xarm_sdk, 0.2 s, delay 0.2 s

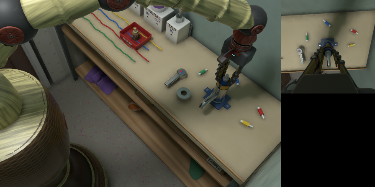R 801 -91 145, 0 0 -100, 36 -93 0, 33. Camera 310 -536 973, 18 50 -85, 94 -35 0
arm.set_servo_cartesian([800.7, -91.1, 144.7, 179.8, -0.1, 21.3])
arm.set_gripper_position(211)

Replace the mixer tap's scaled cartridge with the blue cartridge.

arm.set_servo_cartesian([800.3, -91.6, 144.8, 179.8, 0.0, 21.3])
arm.set_gripper_position(309)
